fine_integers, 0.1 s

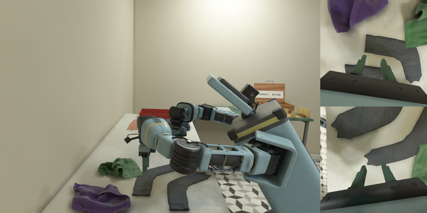R 508 -7 123, -1 0 -100, 65 76 -1, 42. L 564 273 123, -1 1 -100, 26 -96 -1, 42. Base. Camera 155 1176 597, 35 -92 -19, -93 -36 3
50795,-732,12321,-10777,-29471,83,4221,56406,27309,12321,-31002,-4169,144,4214,0,0,0

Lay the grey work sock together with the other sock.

51616,-1012,11435,-9734,-29821,99,4221,57109,27608,11489,-30946,-4371,-10,4214,9,-9,0
